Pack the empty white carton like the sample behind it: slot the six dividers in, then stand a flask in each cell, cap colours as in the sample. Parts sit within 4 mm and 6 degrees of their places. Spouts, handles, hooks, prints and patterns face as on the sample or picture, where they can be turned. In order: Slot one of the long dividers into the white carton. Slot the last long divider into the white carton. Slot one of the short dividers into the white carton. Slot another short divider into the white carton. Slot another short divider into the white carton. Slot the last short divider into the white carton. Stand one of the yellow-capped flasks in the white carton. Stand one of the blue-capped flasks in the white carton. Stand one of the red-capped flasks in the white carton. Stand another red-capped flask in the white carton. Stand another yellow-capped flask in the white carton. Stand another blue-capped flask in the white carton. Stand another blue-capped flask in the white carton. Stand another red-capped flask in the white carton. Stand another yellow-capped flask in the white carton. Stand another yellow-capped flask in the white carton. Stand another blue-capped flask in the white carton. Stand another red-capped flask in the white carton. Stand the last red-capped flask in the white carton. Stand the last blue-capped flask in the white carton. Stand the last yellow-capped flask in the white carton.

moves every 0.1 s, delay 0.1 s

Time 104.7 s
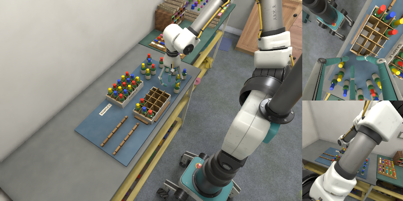C554 R522685414501600500417501556029t500479699i519510699m482510699e589550421

R525500513e538518533
R536503520e554531549
R538506521499500501500e558539552
R528507516e544534540
R516505508e526522524
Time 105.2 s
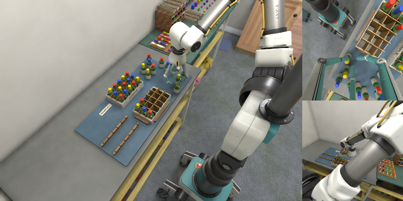C554 R530685419500600500417500556029t500479699i519510699m482510699e602557432

Re511511510
hold
hold
hold
hold
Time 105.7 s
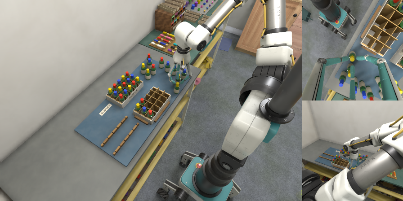C554 R534687421500600499417500556029t500479699i519510699m482510699e608562438

hold
R501498500
hold
hold
R501499499
hold
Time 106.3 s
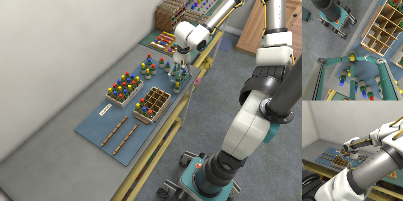C554 R535687421500600499417500556029t500479699i519510699m482510699e608562438

hold
R500507497501500500500t500503500i496498500m503498500e500510510
R500514496e498518516
R500519496t500503501m503498501e497522519
R500518497t500503501i496498501m503498501e498523518
R500512498t500504500i496498500m504498500e501521516
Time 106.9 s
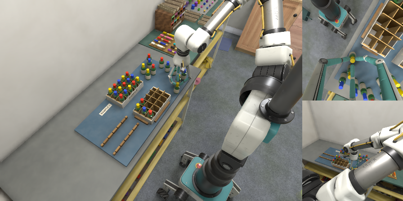C554 R535691421500600500417500556022t500483699i515508699m485508700e607565441

R500507498i496498499m505498499e504518514
Rt500509497i490494496m511494496e504513510
Rt500509497i489494496m511494496
Rt500510497i488493496m511493496
R500497498t500510497i487492495m513492495
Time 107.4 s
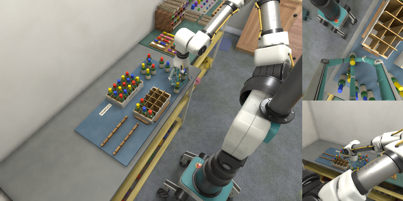C554 R535693421500600500417500556013t500487699i511506699m489506699e608571445

R500484498e513508505
R498469497i488493495e521513509
R489454489m512493495e515516511
R477448479t500507498i491494497m510494497e496509506
R461456466t500508497i489493496m511494496
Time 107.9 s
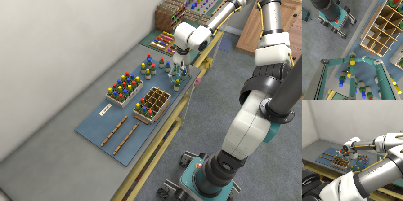C554 R533685419500600500417500556012t500487699i511506699m489506699e611573447

R449469456t500509497m511493496
R441482448
R438491445t500508498e427486474
R437496445e427490471
R439499446i490494496m510494496e430494468
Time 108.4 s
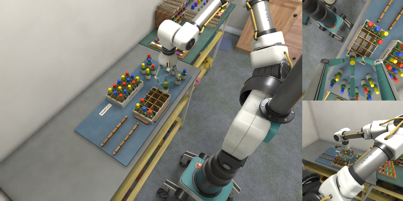C554 R514675403501600500417500556012t500487699i511506699m489506699e592569442

R444500450t500507497i491494496m509495496e438499471
R453502457499500501500t500507498i492495497e448502474
R468501470t500506498m508495497
Rt500508497i490494496m510494496
hold
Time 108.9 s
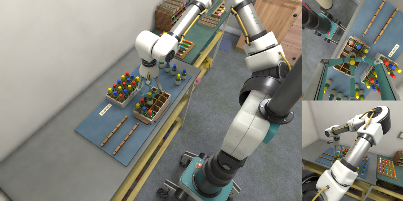C554 R494676387500600500417500556013t500487699i511506699m489506699e567568430

R498499497
Rt500509497i489493495m512493495
Rt500510497i487492495m513492495
hold
R500501499
R499503499500500501500
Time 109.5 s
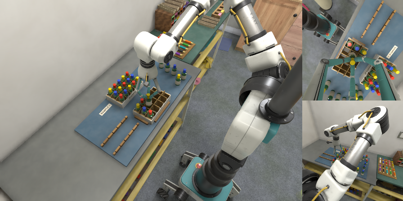C554 R494676387500600500417500556012t500487698i510506699m489506699e567568430

R499507499
R499512499
R500521499
R500530499
R500534498
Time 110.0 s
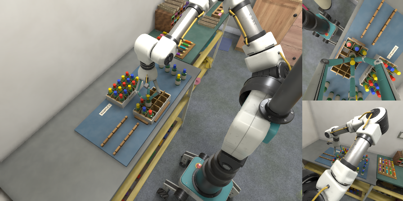C554 R493679387499600499417500556012t500487698i511506699m489506699e566569430

R500533498e487513501
R500527498
R500518498
R500510499t500509497i488492495m512493495
R500504499
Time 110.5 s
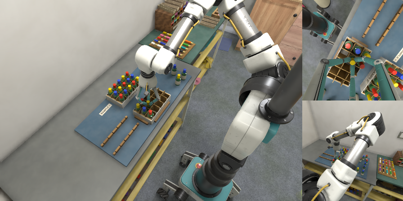C554 R493691387499600500417500556012t500487698i511506699m489506699e561574431

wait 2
Rt500510497m513492495
hold
Rt500508498i490494496m510494496
Rt500503499i497498499m503498499
Rt500499500i501500500m499500500
R500498499t500499500i501501500m499501500
R500497499t500498500i501501500m498501500
R500491499t500498500i502501500m498501500
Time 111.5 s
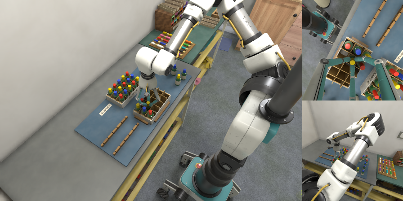C554 R493692387499600499417500556016t500485699i512507699m488507699e561574431

R502484500t500495500i505503500m495503500
R511479510t500495500i505503500
R523478523m496502500e534492516
R535483537i502501500e548494525
R543489547m499501500e556498529
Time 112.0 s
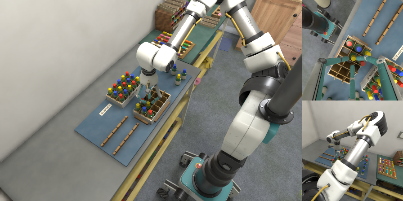C554 R496686391499600500417499556028t500479699i518510699m482510699e569571434

R547494551e561504531
R549497553e564508530
R549499553501500499500e565513529
R549499553e569526533
R549500553e572540535
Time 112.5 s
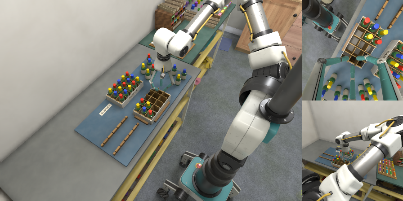C554 R512684408499600499417499556030t500479699i518511699m482511699e589573444

R550500554e574547532
R550500554e575552527
R550499554e574551519
R550500554e571550512
R548501553e567549506
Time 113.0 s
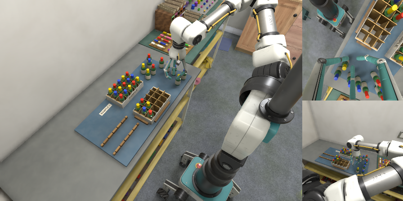C554 R531685429499600499417499556030t500479699i518511699m482511699e617589455

R544504547e557546502
R536506539501501499500
R524505525
R513503513
R505501504501500499500
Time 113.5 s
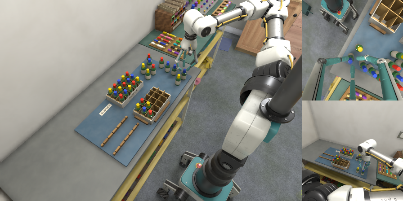C554 R547686447499600500417500556030t500479699i518511699m482511699e638604456

hold
hold
hold
R500506498t500504500i496498500m504498500
R500513498
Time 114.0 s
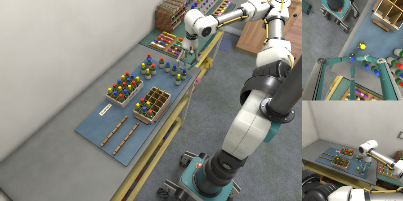C554 R548687448500600500417500556028t500480699i518510699m482510699e639605456

R500518498m504498500
R500517498t500504500i496498500m504498500
R500512498m503498500e502512502
R500507498t500499500i500499500m500499500e502510501
Rt500504499i493496498m507496498e502510501
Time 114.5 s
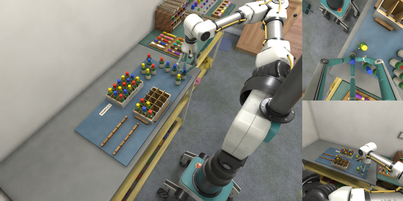C554 R548693448500600500417500556016t500486699i512507699m488507699e638607456

Rt500511496i486492494m514492494
Rt500516494i480489491m520488491
R500497498m519489492
R500485499t500514495i482489492
R500470499t500513496
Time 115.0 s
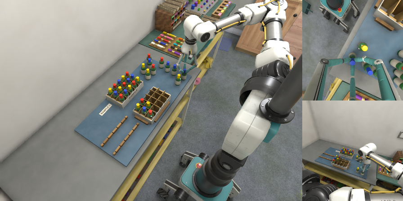C554 R548693448500600500417500556012t500488698i510506698m490506698e638609457

R500451498
R498438494
R489437482e490471496
R479444468
R469460454
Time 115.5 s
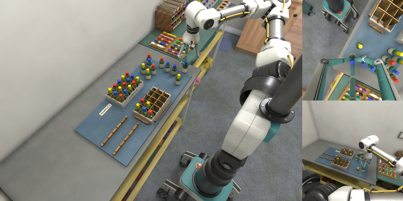C554 R547675446500600500417499556012t500487698i510506698m490506698e639604456

R463474444
R460487439e447468498
R458493436e443468495
R458497436e440470492
R457498436e438473489
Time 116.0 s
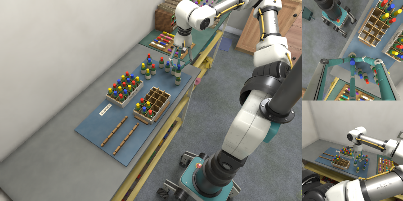C554 R532667426500600501417500556012t500487698i510506698m490506698e620590455

R457499436e437476486
R457499435e435478482
R457499435e436480479
R458500436e436484476
R458505436e436488474
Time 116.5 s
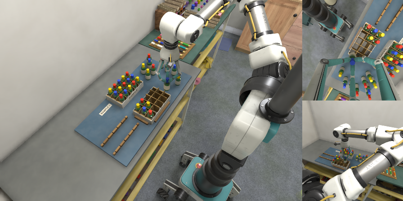C554 R516667402500600501417500556012t500487698i510506698m490506698e595579449

R460511439e438494473
R467521450e447501478
R476527463e459508485
R486523478e476508493
Re488507498
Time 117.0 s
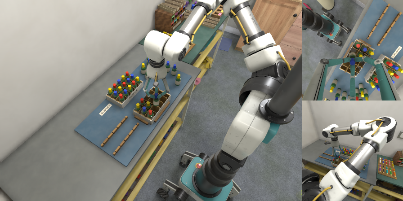C554 R502674382501600501417500556012t500487698i510506698m490506698e569577438

hold
R500501497499500501500
hold
hold
R500501499
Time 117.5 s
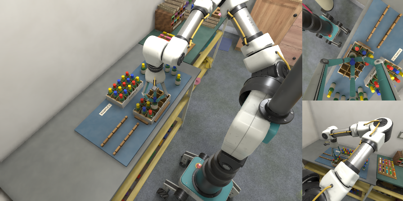C554 R501676381500600500417500556012t500487698i510506698m490506698e568578438

R500503499
R500507499
R500512499
R500521499
R500530499e490514502
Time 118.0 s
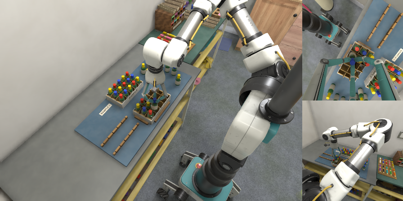C554 R501679381500600500417500556012t500487698i510506698m490506698e568579439

R500534499e489515502
R500533498e489514501
R500526498
R500518498
R500511499
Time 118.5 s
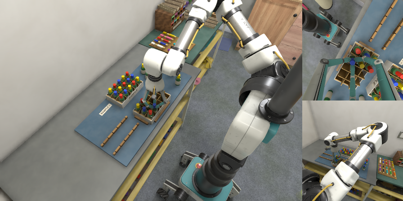C554 R501690382500600500417500556012t500487698i510506698m490506698e564583439

R501505499
hold
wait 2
Rt500507498i491495497m509494497
R500498498t500500501i500500501m500500501
Rt500499500i501500500m499500500
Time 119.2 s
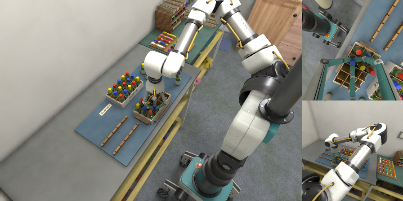C554 R501693382500600500417500556013t500487698i511506698m489506699e563585440

R500497499t500499499i501501499m499501499
R500491499t500498499i501501499m499501499
R500483502t500498500i502501500m498501500
R499478517t500497500i503501500m497502500
R497477535
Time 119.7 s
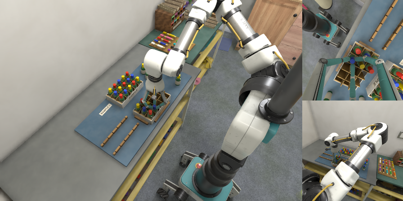C554 R501690382500600500417500556019t500483698i513508698m487508699e564584440

R496483555500501499500
R495489569500502499500t500499501i502502501m498501501e535508522
R495494576501504499500t500498501i502502501m497501501
R495497579501504500500t500498501i502502501m497501501
R495498579501505500500i502501500m498501500
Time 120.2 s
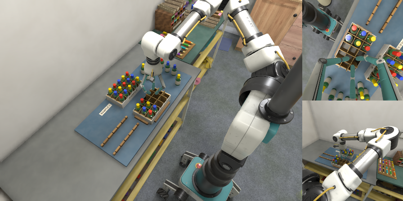C554 R499685404500600499419501558026t500481699i517510699m483510699e575585446

R495499580501505500500t500499500
R494499580501505500500t500499500e520514513
R494499580501505500500e517513511
R494499580501505500500e512513509
R495499580501505500500e508514508
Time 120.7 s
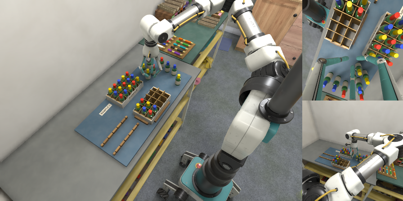C554 R497684434500600499422501563030t500479699i518511699m482510699e585590452

R495500580501505500500e502514506
R495501578501505500500
R495503570501505500500
R496505559501504500500
R498505540
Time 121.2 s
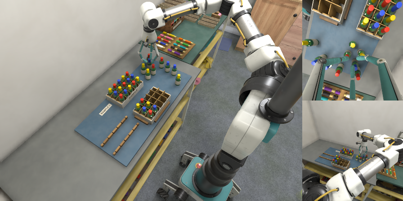C554 R495685464501600499427501568030t500479699i518511699m482510699e586596454

hold
hold
hold
hold
hold
hold
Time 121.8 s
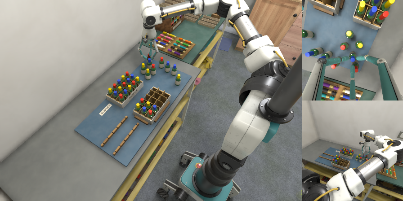C554 R495687472500600500428500569030t500479699i518511699m482510699e585598455

hold
R500498498
R499498498
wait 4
R501506498501501500500t500504500i497498500m504498500
R501514499
R501518499t500504500i497498500m504498500
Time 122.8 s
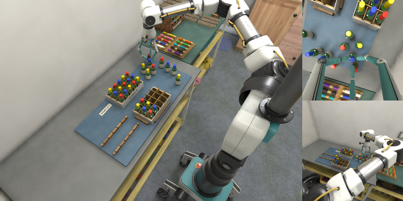C554 R495687472500600500428500569028t500480699i518510699m482510699e584598455

R501518499t500504500i497498500m504498500
R501513499500500501500t500504500i497498500
Ri497498500
Rt500504499i495497498m505497498
R500501498t500508497i490495496m511494496
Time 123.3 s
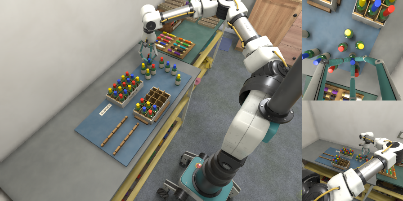C554 R495693472500600500428500570016t500486699i513507699m488507699e584601456

Rt500509497i489494496m512493496
R500497498i489494496m512493496e496498499
R500485498t500509497i488493496m513493495
R500470498t500510496i487492495m514492494
R500449497t500510497
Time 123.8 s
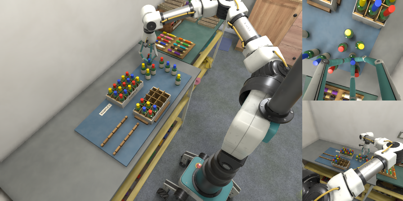C554 R495693472500600500428500570012t500488698i512506698m489506699e584601455

R500437492500499500500t500509497m513492495e502476493
R500437476500497500500t500510497i485492494m514491494e503474492
R498446458500496499500e502473490
R498463440500495499500e500478491
R497477431500495499500e498481491
